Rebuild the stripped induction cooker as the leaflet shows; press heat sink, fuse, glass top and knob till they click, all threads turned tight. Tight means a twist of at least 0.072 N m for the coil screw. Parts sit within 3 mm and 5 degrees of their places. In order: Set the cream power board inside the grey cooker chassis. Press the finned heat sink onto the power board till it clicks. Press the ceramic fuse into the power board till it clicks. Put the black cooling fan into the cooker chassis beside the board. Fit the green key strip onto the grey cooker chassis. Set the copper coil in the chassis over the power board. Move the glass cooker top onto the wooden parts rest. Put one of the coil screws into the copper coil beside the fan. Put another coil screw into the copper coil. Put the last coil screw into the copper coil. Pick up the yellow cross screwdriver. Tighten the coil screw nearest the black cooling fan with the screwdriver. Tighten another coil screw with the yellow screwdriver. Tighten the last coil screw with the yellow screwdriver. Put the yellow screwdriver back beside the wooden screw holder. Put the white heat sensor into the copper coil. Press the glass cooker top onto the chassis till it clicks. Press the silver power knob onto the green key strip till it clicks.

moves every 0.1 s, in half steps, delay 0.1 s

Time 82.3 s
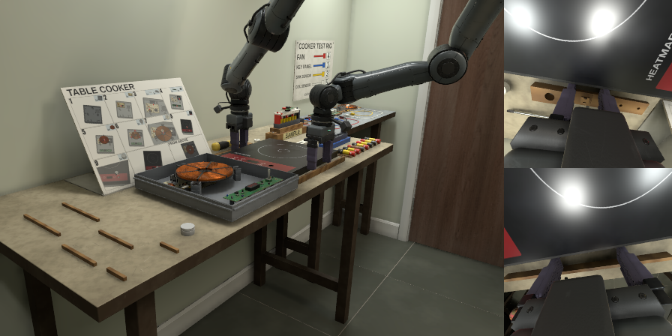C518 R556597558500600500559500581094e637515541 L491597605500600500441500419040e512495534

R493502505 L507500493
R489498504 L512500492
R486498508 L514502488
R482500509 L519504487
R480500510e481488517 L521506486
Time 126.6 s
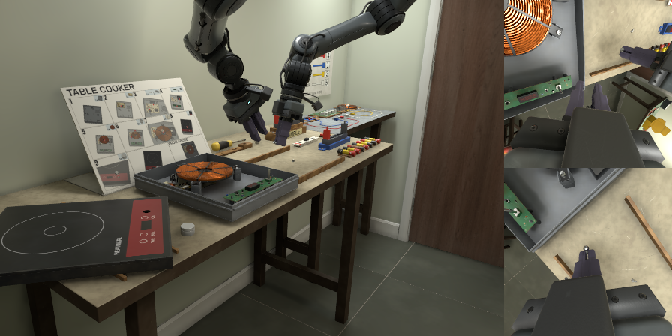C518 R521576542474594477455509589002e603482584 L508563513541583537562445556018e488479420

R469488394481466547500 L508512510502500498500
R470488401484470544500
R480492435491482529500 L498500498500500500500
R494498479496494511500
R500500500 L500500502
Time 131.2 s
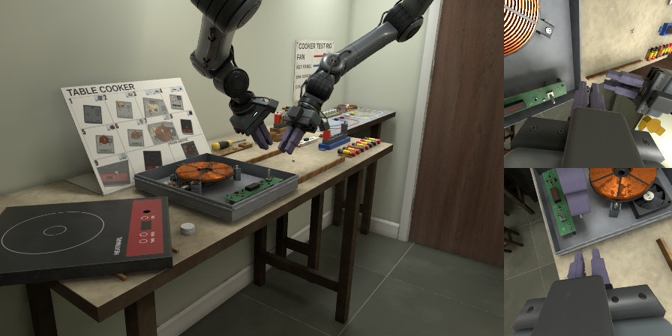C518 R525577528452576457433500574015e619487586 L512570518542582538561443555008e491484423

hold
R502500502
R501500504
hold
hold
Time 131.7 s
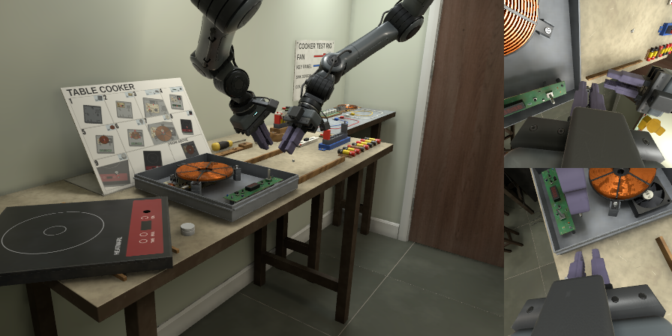C518 R525577529452576457433500574015e619487586 L512570518542582538561443555008e491484423

hold
L458508476493516517500
L413518451487530534500
L393520443486534540500e464464508
L397522442484536540500
L399522442483538537500
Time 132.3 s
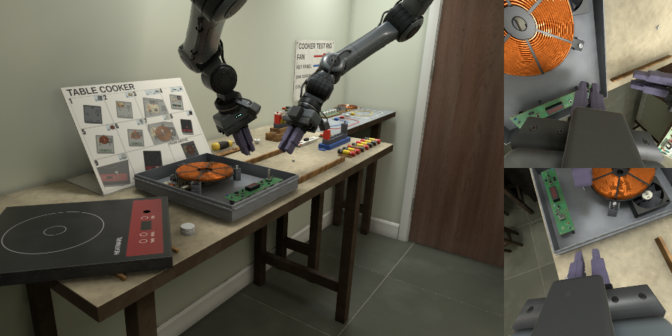C518 R525577529452576457433500574015e619487586 L497573509530592526580461545008e486479425

L399524442479538535500
L399524442477538534500
L408524448480534531500
L445526469486520520500
L481524490
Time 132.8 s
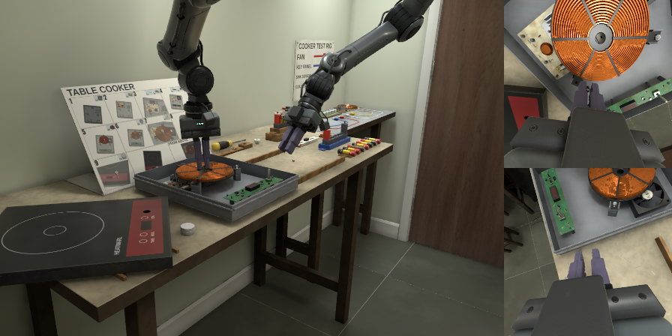C518 R525577529452576457433500574015e619487586 L469580494503600502599496516008e481474429

L502516500500502502500
hold
hold
hold
R500500500
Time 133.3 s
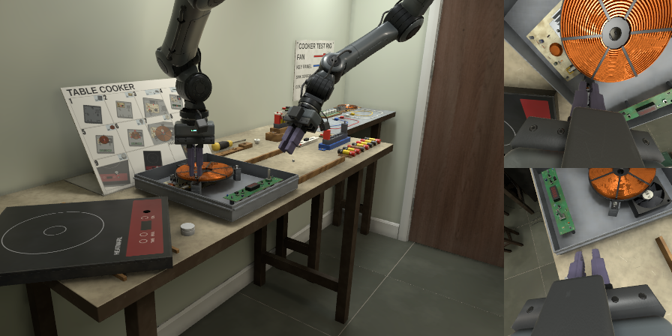C518 R525577529452576457433500574015e619487586 L467583492500600500599500513008e481475430

hold
L500502500
L500506498498500500500
L502510498
L500510498498500500500
L501508496
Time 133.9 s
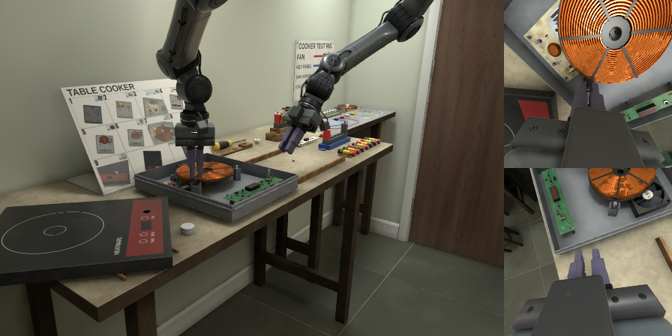C518 R525577529452577457433500574015e619487586 L467585492500600499599500513008e482476432

L500506498498500500500
L500506500
L500506502
L500506500
hold
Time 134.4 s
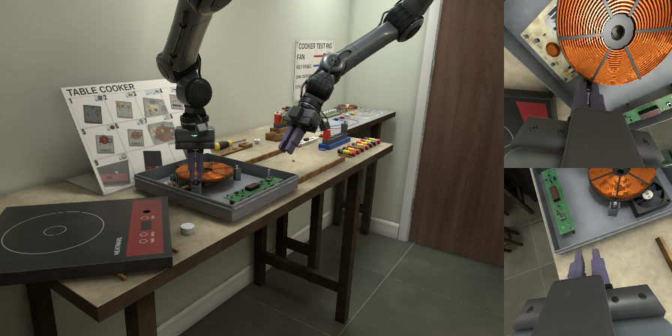C518 R525577529452576457433500574015e619487586 L467587492500600498599500513008e482477433

L500500500
hold
hold
L500500500500500500510
L500500500500500500505
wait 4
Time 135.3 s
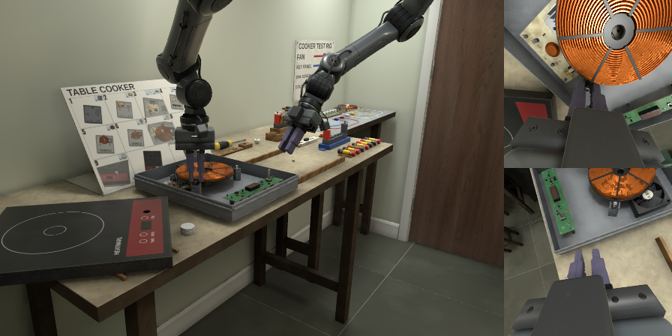C518 R525577529452576457433500574015e619487586 L467587492500600498599500513013e482477433

L500490500
L500474500
L498464500
L500462500
L500470500
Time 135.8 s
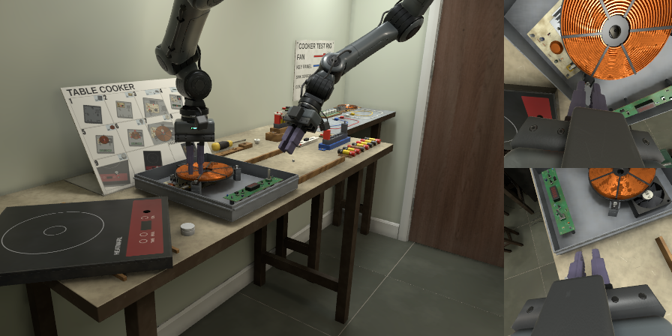C518 R525577529452576457433500574015e619487586 L467580492500600498599500513013e480474430

L500486500
hold
hold
R512500547520484492512
R523500596537470485500
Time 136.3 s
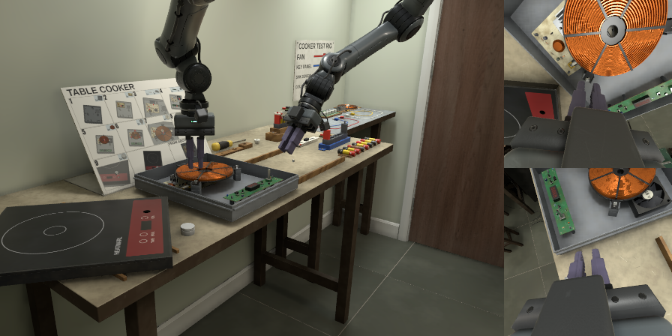C518 R527577532457580459429498570015e617484588 L467578491500600498599500513013e480473430

R523498618542466483500
R528500613542466481500e456442530
R528500611541464477500e447442523
R528502613539462475500e441450509
R525504606536460472500
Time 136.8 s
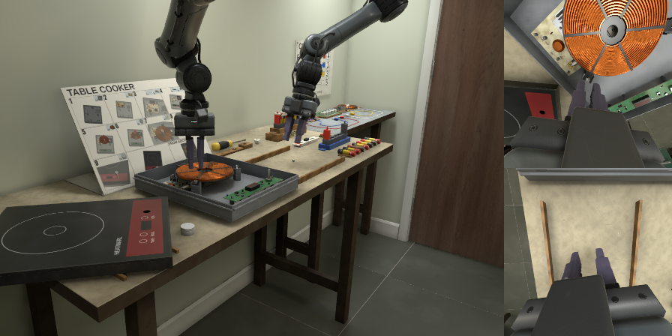C518 R533577561481596481411491544027e608472595 L467578492500600498599500513013e480473430

R525508596533462474500
R517524572524474482500
R512542547512488490500
R506540521505496495500
R501528506
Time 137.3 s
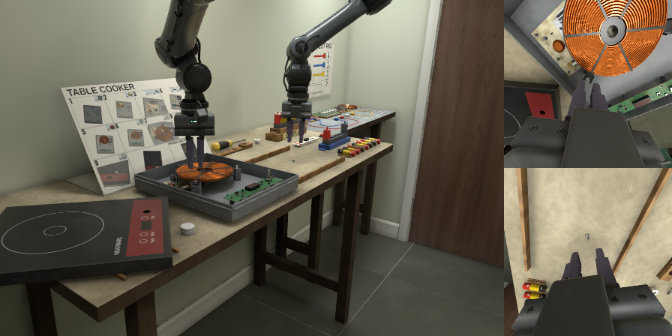C518 R539585581500600500402500520027e595468590 L467578492500600498599500513013e480473430

R500516502
hold
hold
hold
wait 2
R498516498500498500488
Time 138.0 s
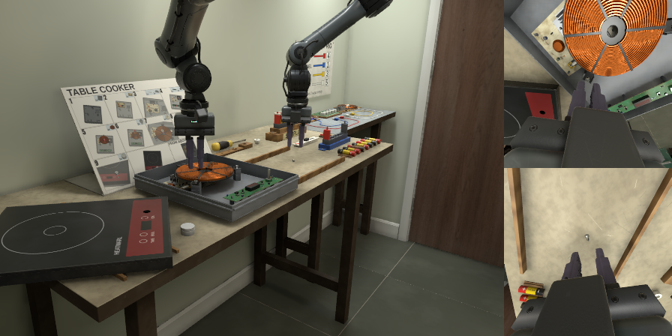C518 R539587581500600500402500520027e595469589 L467578492500600498599500513013e480473430

R496532497500496500500
R495538495500494500500
R496534497
R498528500
R500524500
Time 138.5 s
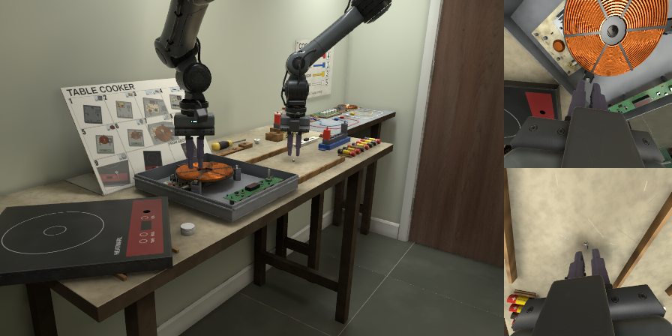C518 R538595581500600500401500517015e592474583 L467578492500600498599500513013e480473430

R500520500
R500516500
hold
R500502500
hold
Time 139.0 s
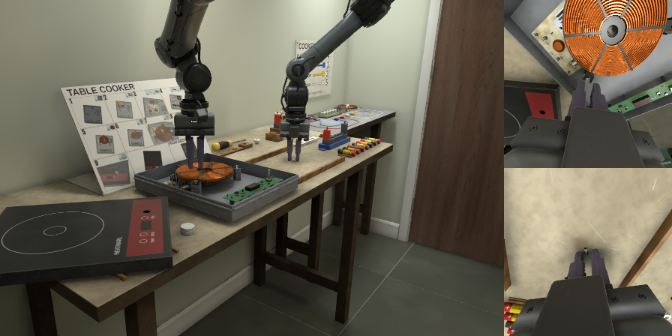C518 R538599581500600500401500517015e590477579 L467578492500600498599500513013e480473430

R500500500500498500500
R500500500
hold
R500500500500500500484
hold
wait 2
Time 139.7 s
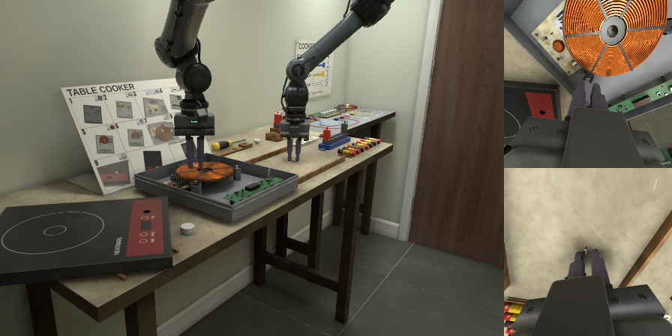C518 R538599581500600500401500516009e590477579 L467578492500600498599500513013e480473430

hold
hold
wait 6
R500464498 L541486522511484486505
R499426496 L581470544521466473500
R495414493e516448558 L594466550522460468500e510502469
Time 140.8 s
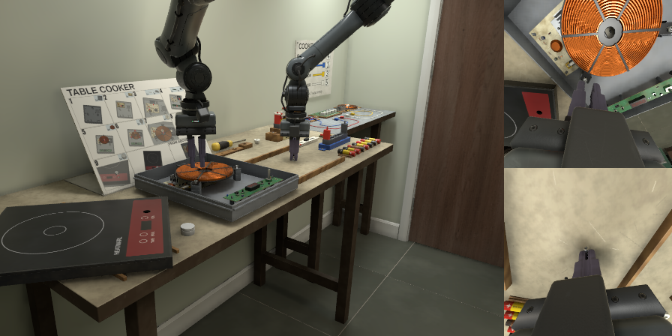C518 R538596580500600500401500516002e591475582 L470577494504600501598495518013e481473429

R491424472498504502500 L592466550523460466500e510502469
R479444439486516510500 L591464548521462465500
R469464413474530520500 L595464548518464461500
R464480400469534523500 L596466551516464458500
R461490393469534523500 L589470547515466462500
